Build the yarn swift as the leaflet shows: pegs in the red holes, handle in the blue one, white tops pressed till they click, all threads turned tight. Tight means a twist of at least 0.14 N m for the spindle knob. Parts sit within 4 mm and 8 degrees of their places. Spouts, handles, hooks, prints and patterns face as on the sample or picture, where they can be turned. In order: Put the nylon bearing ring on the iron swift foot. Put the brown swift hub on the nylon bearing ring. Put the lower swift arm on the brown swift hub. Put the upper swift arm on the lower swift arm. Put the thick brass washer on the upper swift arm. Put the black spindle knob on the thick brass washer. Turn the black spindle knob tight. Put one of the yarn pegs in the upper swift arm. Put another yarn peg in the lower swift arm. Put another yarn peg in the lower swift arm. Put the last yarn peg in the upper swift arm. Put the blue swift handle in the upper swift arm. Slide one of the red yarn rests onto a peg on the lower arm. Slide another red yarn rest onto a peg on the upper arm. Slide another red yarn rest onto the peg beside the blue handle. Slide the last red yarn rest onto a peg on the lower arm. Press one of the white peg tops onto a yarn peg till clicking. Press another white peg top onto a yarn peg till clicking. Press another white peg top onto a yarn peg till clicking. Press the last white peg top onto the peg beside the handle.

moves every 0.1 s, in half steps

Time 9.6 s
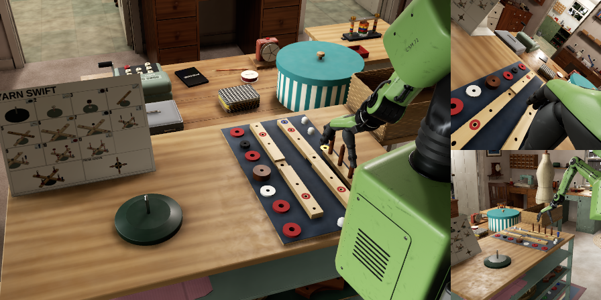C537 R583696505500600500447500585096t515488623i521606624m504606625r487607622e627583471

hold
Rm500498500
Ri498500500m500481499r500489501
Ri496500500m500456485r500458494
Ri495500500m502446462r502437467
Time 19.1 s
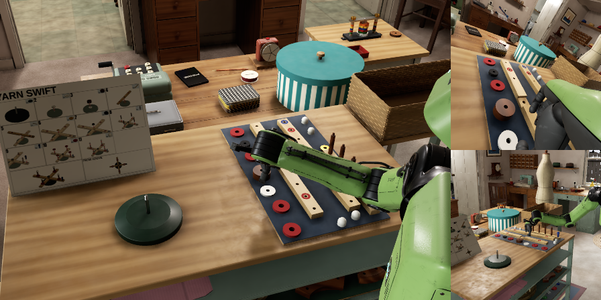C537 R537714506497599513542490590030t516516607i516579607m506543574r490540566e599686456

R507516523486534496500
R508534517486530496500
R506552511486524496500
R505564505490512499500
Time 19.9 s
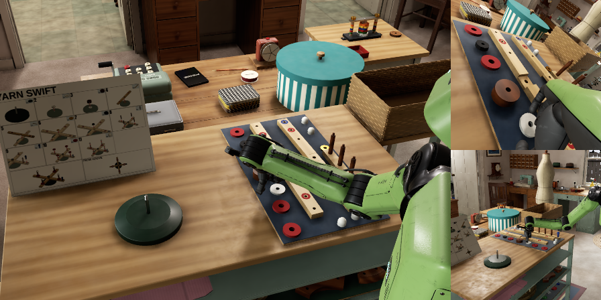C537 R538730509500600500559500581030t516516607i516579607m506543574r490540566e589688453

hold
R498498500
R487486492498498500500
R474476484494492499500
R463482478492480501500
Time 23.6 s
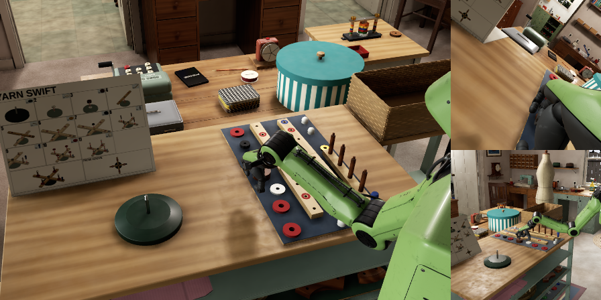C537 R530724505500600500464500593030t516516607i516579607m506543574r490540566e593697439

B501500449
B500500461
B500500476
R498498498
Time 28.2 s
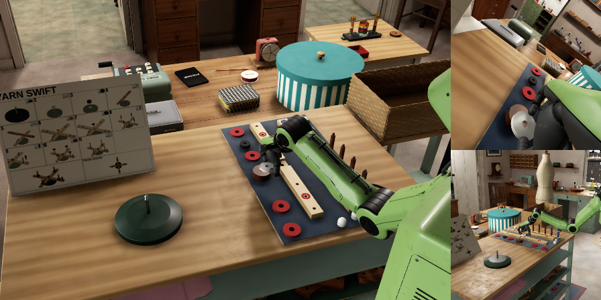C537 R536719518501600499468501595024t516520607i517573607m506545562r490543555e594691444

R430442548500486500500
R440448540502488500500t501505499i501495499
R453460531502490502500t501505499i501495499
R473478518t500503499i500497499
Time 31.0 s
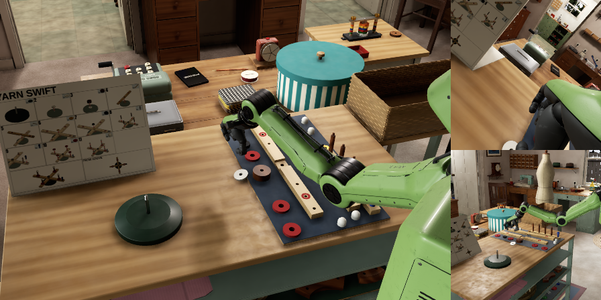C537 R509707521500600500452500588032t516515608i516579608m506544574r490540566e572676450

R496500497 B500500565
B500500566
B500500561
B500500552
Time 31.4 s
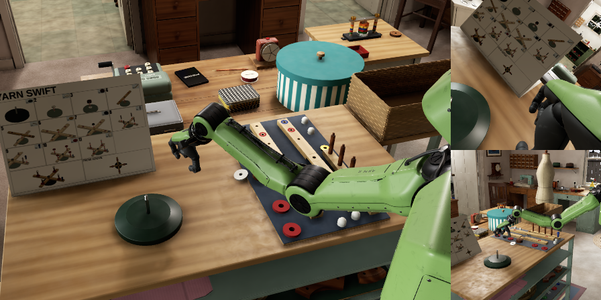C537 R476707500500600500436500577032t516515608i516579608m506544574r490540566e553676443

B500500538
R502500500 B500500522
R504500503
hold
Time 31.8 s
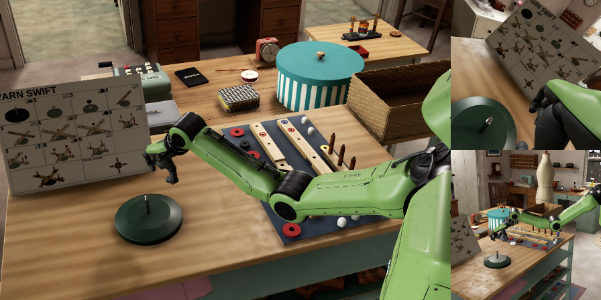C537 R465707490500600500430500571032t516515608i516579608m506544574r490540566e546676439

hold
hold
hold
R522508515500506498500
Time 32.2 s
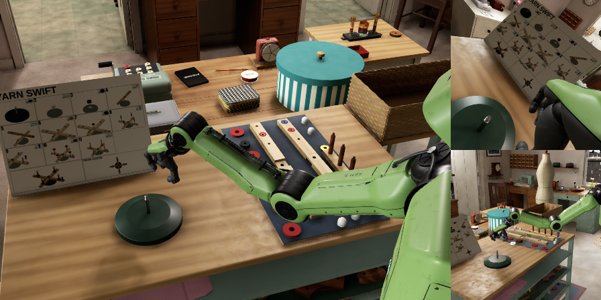C537 R466707491500600500430500572032t516515608i516579608m506544574r490540566e546676439

R548518533499514494500
R568526546499518492500
R575526553499522492500
R581530554499524490500
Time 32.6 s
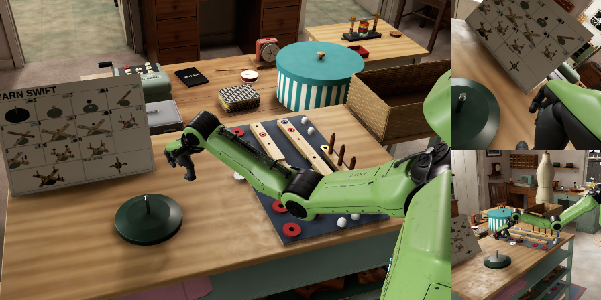C537 R479713500505600499440504580032t516515608i516579608m506544574r490540566e553679444

R581528554501522492500
R581530554503522492500
R583530557505522493500
R583530557505520495500
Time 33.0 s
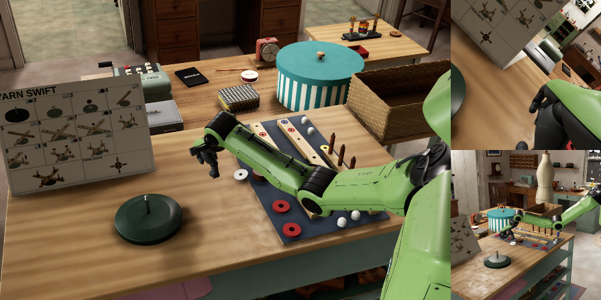C537 R497719512511599500455505589032t516515608i516579608m506544574r490540566e563682450

R581528554507520495500
R581528554507520495500
R579530554507518497500
R564534544507514497500
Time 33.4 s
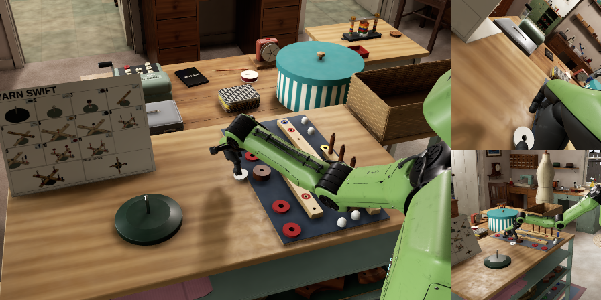C537 R514726524514599503469502595032t516515608i516579608m506544574r490540566e574682454

R544534529504506499500
R522522513
R508506503502500500500
hold
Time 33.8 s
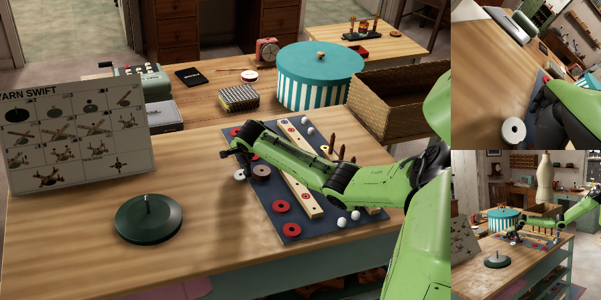C537 R520730528515599504472500596032t516515608i516579608m506544574r490540566e577683455

hold
R500514500500498500500
R498530502500494500500
R498534500500494500500
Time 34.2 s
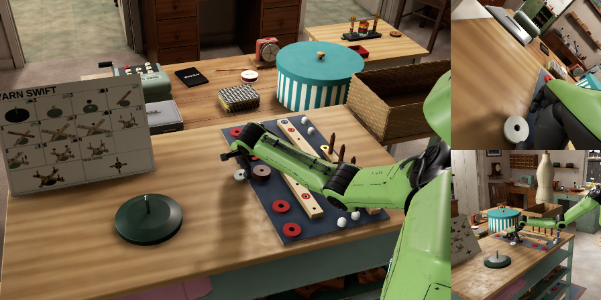C537 R520734528515599505470500595032t516515608i516579608m506544574r490540566e577684455

R498530500500494500500
R500524500
R500516500500498500500
R498510498500498500500
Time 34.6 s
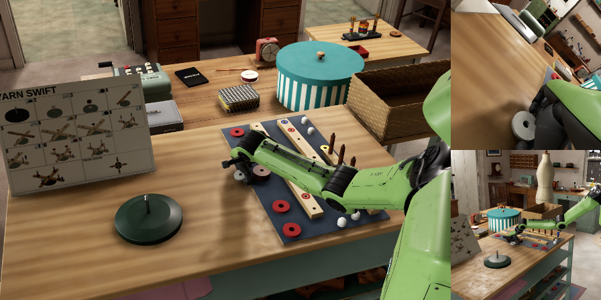C537 R520739528515599505467500594032t516515608i516579608m506544574r490540566e577684454

hold
R500500500
Rt501503499i500495500
Rt501505499
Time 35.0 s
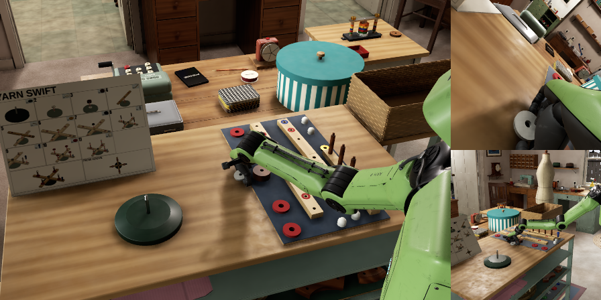C537 R520739528515599505466500594030t516515608i516578608m506544574r490540566e577684454

hold
Rt501504499i501495500
Rt500499499i500499499
Rt500502499i501497499m500500499r500500499
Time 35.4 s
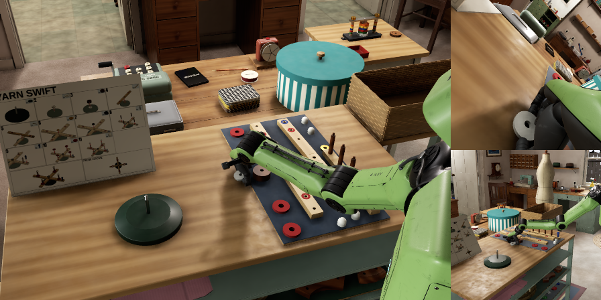C537 R520739528515599505466500594026t517518606i516574608m506544574r490540566e577684454

Rt500506499i501494498m500500497r500500497
Rt500508499i501493498
Rm500500497r500500497
Rt501508498i501492498m500500497r500500497
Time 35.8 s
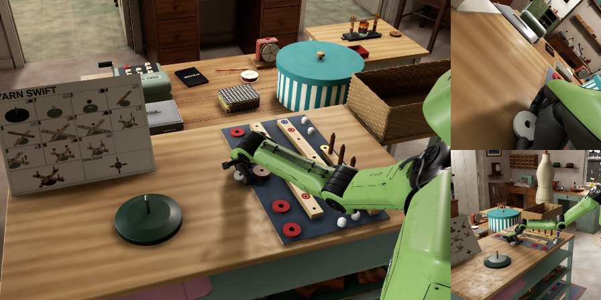C537 R520739528515599505467500594023t516520607i517573607m506544571r490540562e577684454

Rm500500497r500500497
Rm500500497r500500497
Rm500500497r500501497
hold
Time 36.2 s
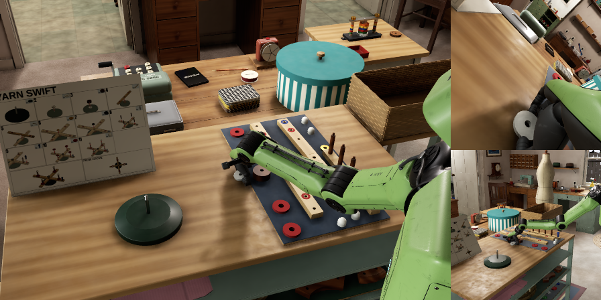C537 R520739528515599505467500594023t517520606i517573608m506544567r490541558e577684454

R500494500m500500497r500501498
R500486500500502500500
R500480498500504500500
R500474498500504500500i501492497m500501498r500501499
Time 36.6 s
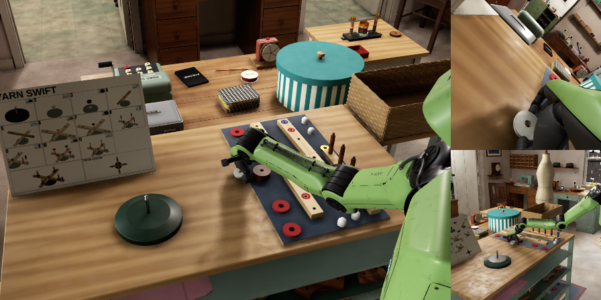C537 R520736528515599505468500595023t517520606i517573608m506544564r490542557e577684454

R500468500500506500500
R500466500500506500500
R500478500
hold
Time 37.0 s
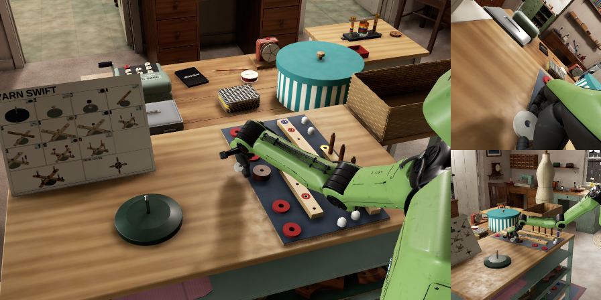C537 R520731528515599505471500596023t517520606i517573607m506545563r490543556e577683455

hold
hold
R476492482498496502500
R453484465493492503500
R434476452493490503500
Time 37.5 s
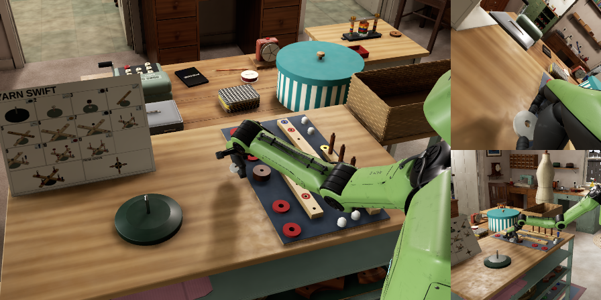C537 R515729525514599503469502595023t517520606i517573607m506545563r490543556e575683454

R423472444491486505500
R420472442491486507500
R420470442493484507500
R420472440493484507500
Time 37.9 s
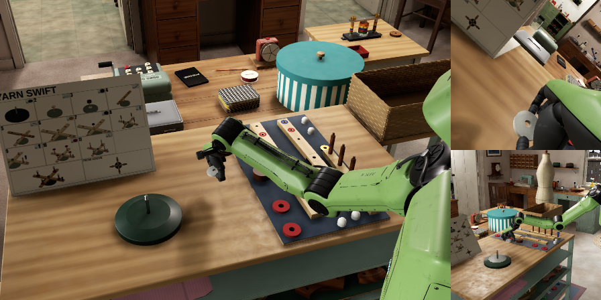C537 R498723512510600498458505591023t517520606i517573607m506545563r490543556e565683449

R420472440493484509500
R420472440495484509500
R420470442494484511500
R420472442496482512500
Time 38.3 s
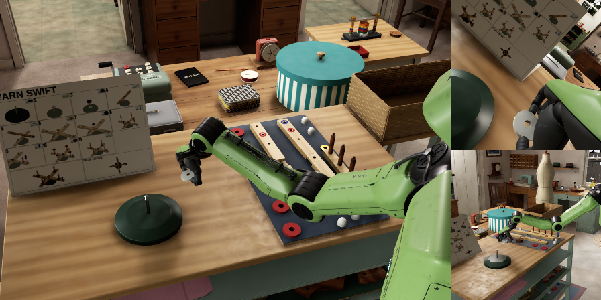C537 R481717499503600495447506585023t517520606i517573607m506545563r490543556e555681444

R420472440496482512500
R420472440498482512500
R420472442498482514500
R433478448500486512500
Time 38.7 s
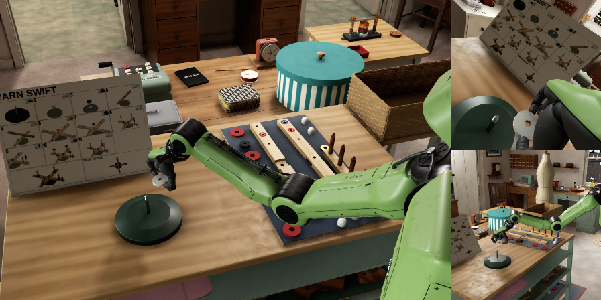C537 R463711486495600493436502577023t517520606i517573607m506545563r490543556e545677437

R445480460500488512500
R469490477
hold
R500500498
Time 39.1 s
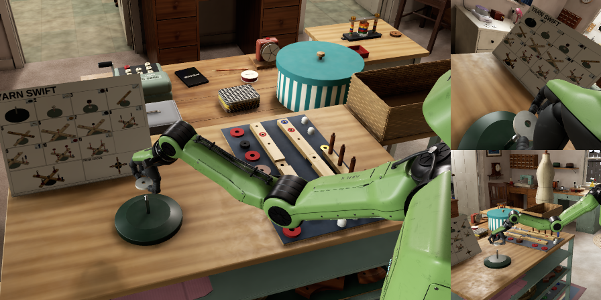C537 R455708481491599493432499573023t517520606i517573607m506545563r490543556e542676435

hold
R500502500
R500516500
R502532502502498500500
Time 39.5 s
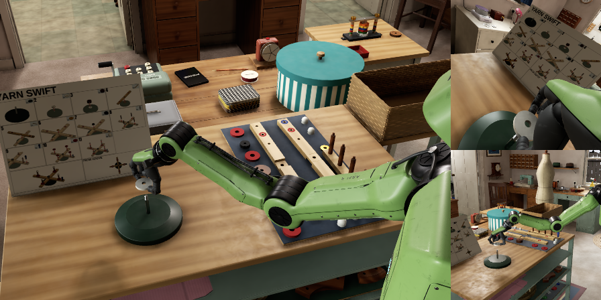C537 R455710481490599493432499573023t517520606i517573607m506545563r490543556e542676434

R502540502
R502536502
R500530500
R500526498
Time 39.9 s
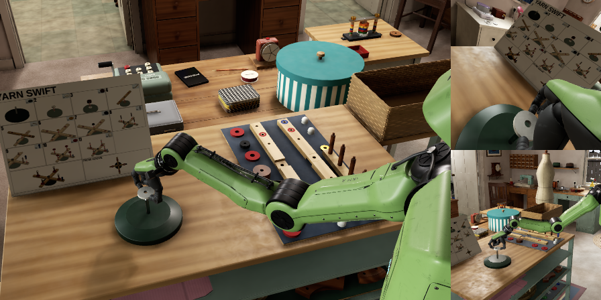C537 R456717481490599493431498572023t517520606i517573607m506545563r490543556e543678434

R500522498
R500524500500502502500
R500528500497504504500
R502534500497506506500
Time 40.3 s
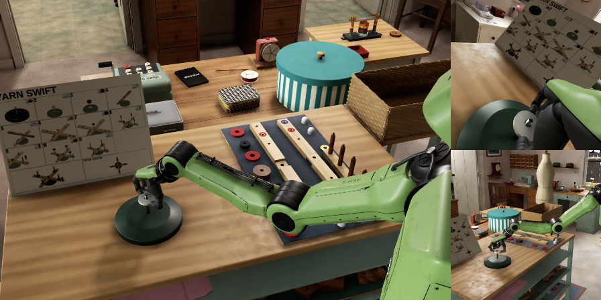C537 R456723481489599493432498573023t517520606i517573607m506545563r490543556e544679433

R500538500495508505500
R500542500495506503500
R500536500
R500528500500500502500
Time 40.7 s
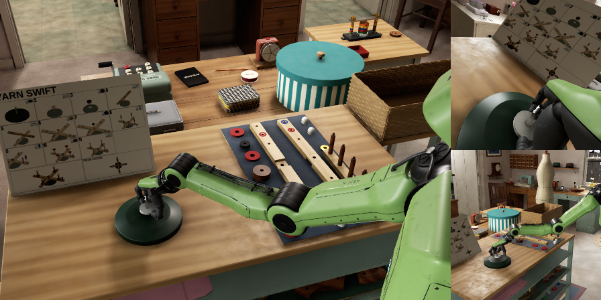C537 R456732481486599491435498576023t517520606i517573607m506545563r490543556e544680433

R500516500
hold
hold
hold
Rt500503500i501496499
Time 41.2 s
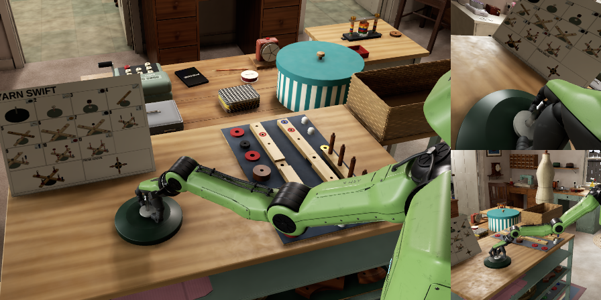C537 R456733481485598491435498576023t517521606i517573607m506545563r490543556e544679433

Rt500500501i500499500
Rt500498500i500501500
Rt498497500i499502500
Rt498496501i500503500
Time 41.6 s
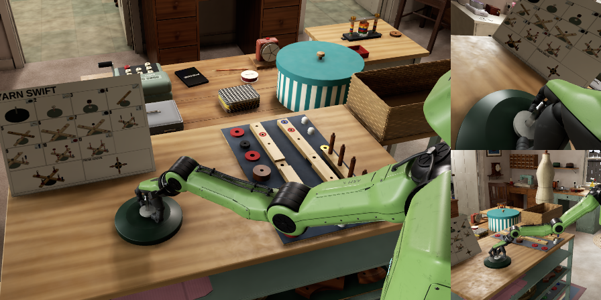C537 R456733481485598491435497576026t517519606i516575608m506545563r490543556e544679433

Rt499494503i499505501m500499503r500499502
Rt499494503m500499507r500499505
Rt500493503m500498507r500498506
Rt499493502m500500506r500499506
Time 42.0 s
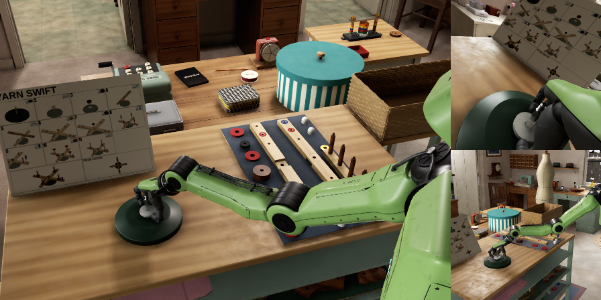C537 R455733481485598491435497576029t516517608i516580609m506543569r490541561e544679433

Rt499493502m500500505r500499505
Rt499493502
Rt499492502
hold
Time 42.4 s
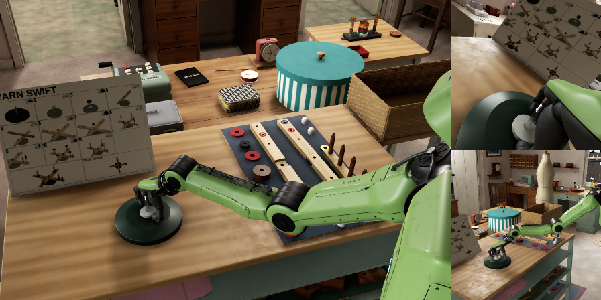C537 R455732481485598491435497576031t515516608i515580609m506543574r490540566e543679433

hold
Rt500492501
R505496497
R505468497499500496500
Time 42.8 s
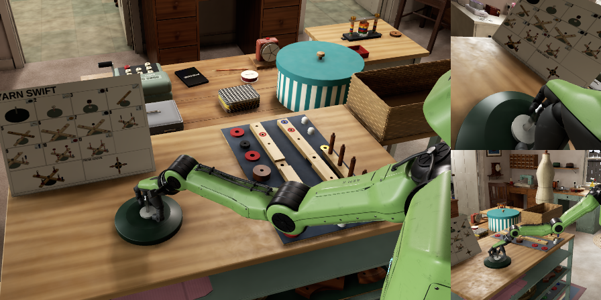C537 R455732481486598490435498576035t515511609i515580609m506543574r490540566e544679433

R502436500498502498500t500497501
R502418502500502500500t500504499
R502420500500502500500t500506499
R500426500502502502500
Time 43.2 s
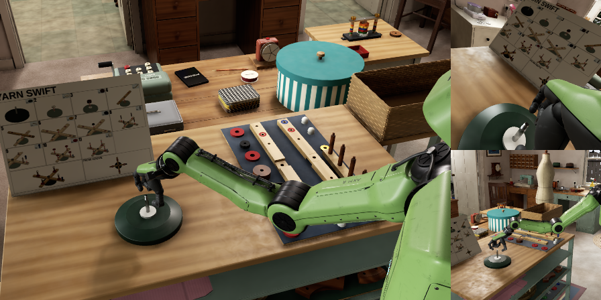C537 R456717481486599490436499577035t515512609i515580609m506543574r490540566e544679434

R500446500
R500478500
hold
hold
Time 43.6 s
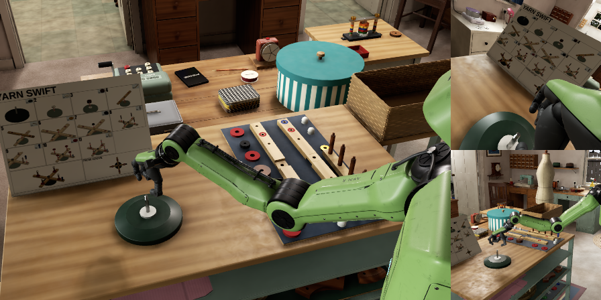C537 R456710481485599491437498577032t515514609i515580609m506543574r490540566e543678434

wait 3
Rt501499503i500503505m500500504
Rt502492511i502511513m499503522
Rt502483514i504519514m499525542
Rt498479510i504517509m500549543
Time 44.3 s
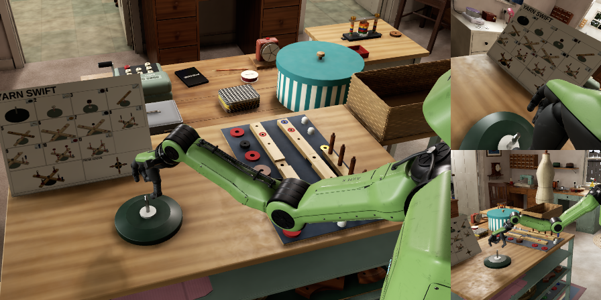C537 R456710481485599491437498577051t517505620i517593622m505549600r490540566e543678434

Rt499484503i506512502m501556525
Rt499491500i505505500m501535507
Rm501517500
Rt499498500i501501500
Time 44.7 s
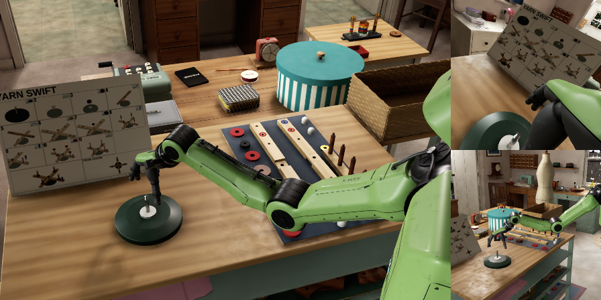C537 R456710481485599491437498577096t516488623i523606624m506603625r490540566e543678434

hold
R508500503498502500500t500505501i500491501m500493500
R528504516497510495500t500514502i500488501m500488500
R552508532493518493500t500515501i500487500m500488500
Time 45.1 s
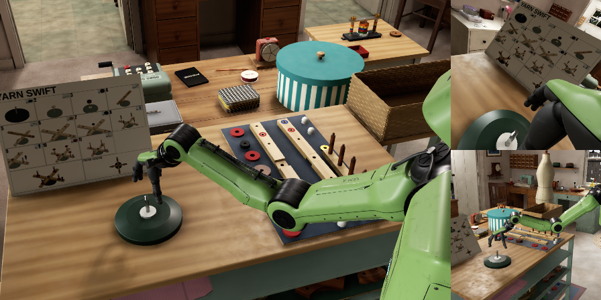C537 R458710483487599490439500579090t515493624i523597626m506598625r490540566e545679435

R570510545493526491500i500489500m500488500
R582512550494528489500t500505500i500495500m500495500
R585514551494530489500i500497500m500495500
R585514551496532489500t500502498
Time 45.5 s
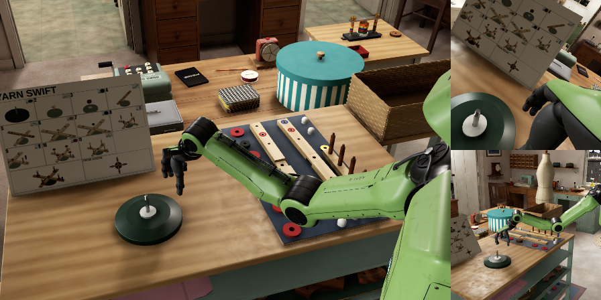C537 R475713493491599488458508590068t515504625i523587625m506588625r490540566e553681441

R585512551497532490500t500499500i500497500m500496500
R587512551497532490500t500499500i500499500m500499500
R587514551499532490500t500503500i500499500m500499500
R587514551501530492500t500510500i500497500m500497500r500500498
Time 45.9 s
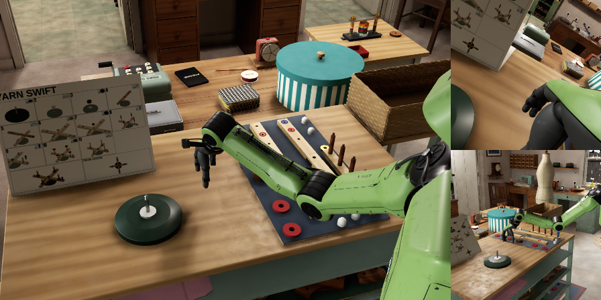C537 R494716504495599487481511598065t515505625i523586625m506585625r490540566e563683448

R588514549503530492500t499500500i500501500m500501500r500500499
R588512549505532495500t500499500r500500501
R588512549507532495500
R588514547507530493500
